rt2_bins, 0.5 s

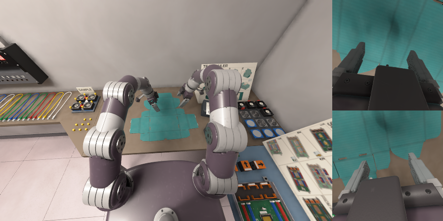R 550 -153 969, 13 34 -93, 99 0 13, 87. L 564 17 919, 6 -30 -95, -99 -12 -2, 94. Base. Head -5 52. Camera 18 -7 1544, 61 -5 -79, -9 -100 0

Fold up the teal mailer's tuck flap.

0 128 128 128 128 128 128 19 114 120 92 121 132 108 0 128 128 128 128 128
